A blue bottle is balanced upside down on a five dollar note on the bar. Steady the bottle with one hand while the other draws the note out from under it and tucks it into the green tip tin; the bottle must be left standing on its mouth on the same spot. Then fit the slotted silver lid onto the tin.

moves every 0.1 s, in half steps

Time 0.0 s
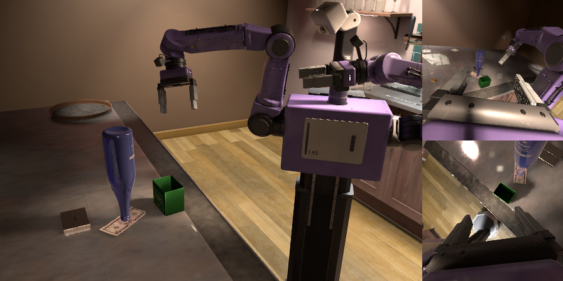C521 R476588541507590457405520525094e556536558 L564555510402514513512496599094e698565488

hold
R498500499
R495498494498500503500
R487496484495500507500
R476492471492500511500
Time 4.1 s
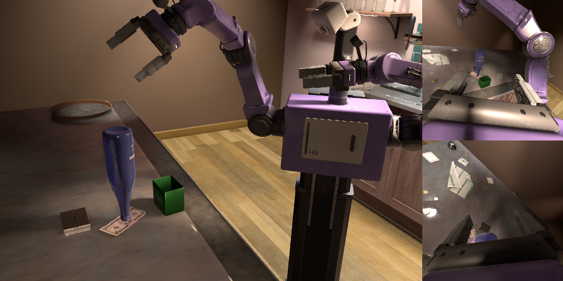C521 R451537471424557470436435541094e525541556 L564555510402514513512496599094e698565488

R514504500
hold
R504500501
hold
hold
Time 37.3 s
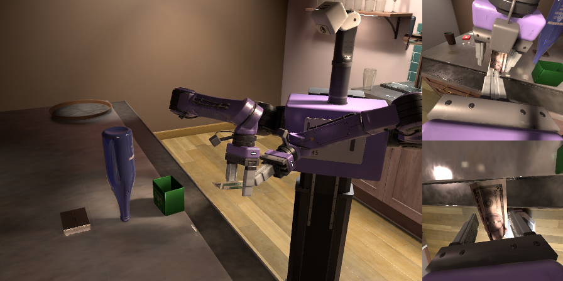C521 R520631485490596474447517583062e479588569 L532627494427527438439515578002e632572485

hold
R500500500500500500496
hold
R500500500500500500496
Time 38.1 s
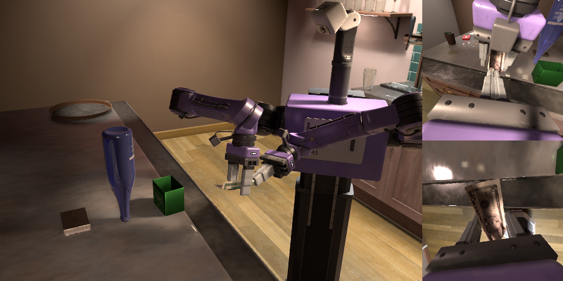C521 R520631485490596474447517583046e479588569 L532627494427527438439515578002e632572485

hold
R501500498500500500496
hold
R502500501500500500496
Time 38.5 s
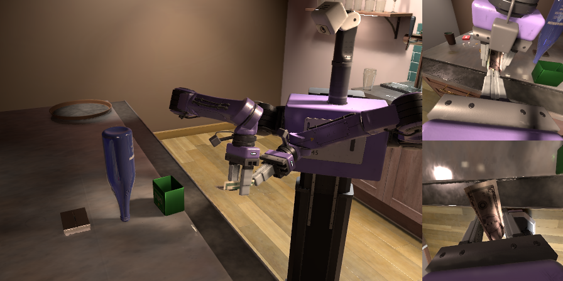C521 R520631485490596474447517583038e479588569 L532627494427527438439515578002e632572485

hold
R502498501500500500496
R500498500
R500498500500500500496
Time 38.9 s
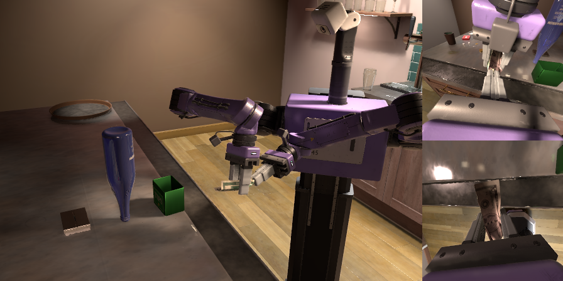C521 R520631485490596474447517583030e479588569 L532627494427527438439515578002e632572485

hold
R500500500500500500496
hold
R500500500500500500496
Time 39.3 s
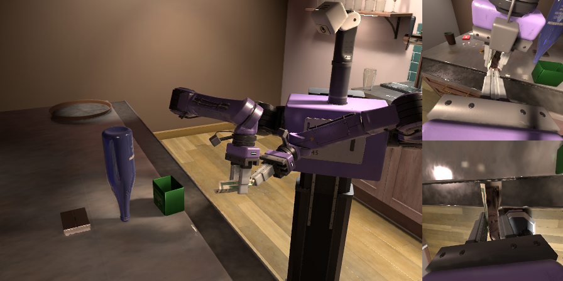C521 R520631485490596474447517583023e479588569 L532627494427527438439515578002e632572485

hold
R500500500500500500496
hold
R500500500500500500496
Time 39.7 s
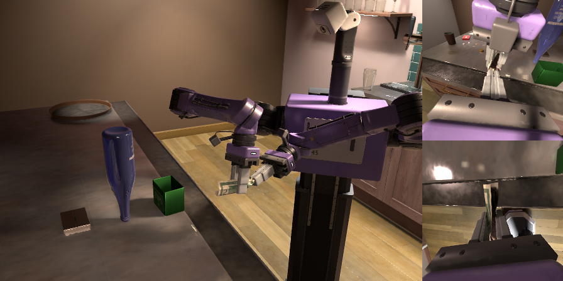C521 R520631485490596474447517583019e479588569 L532627494427527438439515578002e632572485

hold
R500500500500500500496
hold
R500500500500500500497
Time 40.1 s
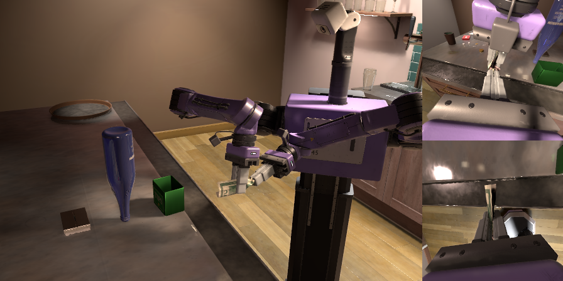C521 R520631485490596474447517583006e479588569 L532627494427527438439515578002e632572485

hold
R500500500500500500497
hold
hold
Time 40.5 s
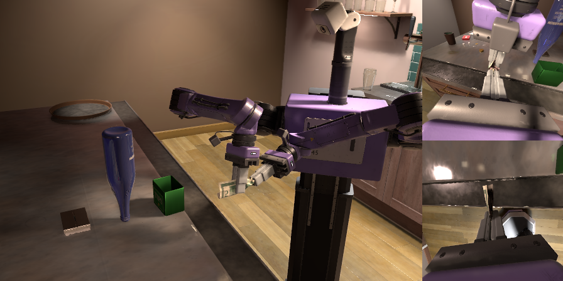C521 R520631485490596474447517583005e479588569 L532627494427527438439515578002e632572485

R500500500500500500506
hold
hold
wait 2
L500500500500500500538
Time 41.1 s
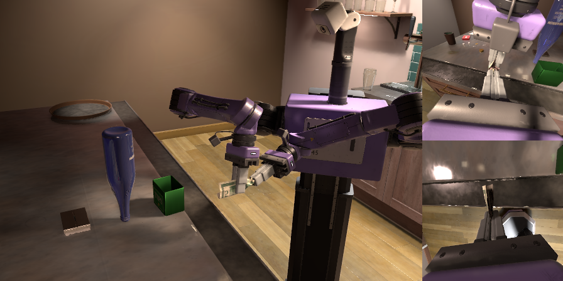C521 R520631485490596474447517583006e479588569 L532627494427527438439515578003e632572485

hold
hold
hold
R499500502 L505498503
R494500505499496502500 L511496508
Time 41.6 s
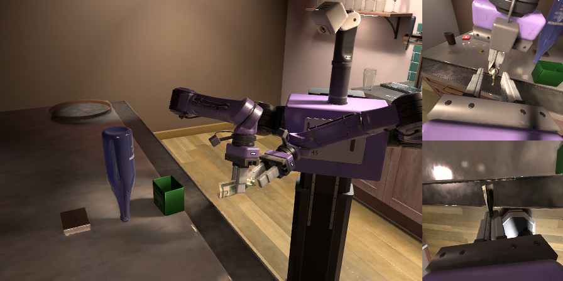C521 R520631485490596474447517583006e479588569 L532627494427527438439515578040e632572485

R486502512499488502500 L525490520
R475504522499478504500 L543482533500498500500
R462504530499468504500 L557478516504494498500
R449506538498460506500 L562476470509488494500
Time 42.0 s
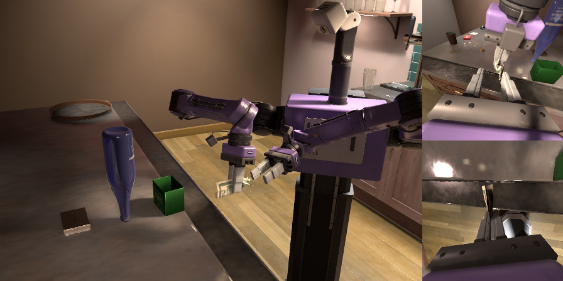C521 R517631488491596473440517578006e478591573 L537625497427528437439515578040e635569486

R443506543498454506500 L562480419514480490500
R440508544500450507500 L561484382520476489500
R441508546500448507500 L564490367522476489500
R441508546499448509500 L568496364525476488500
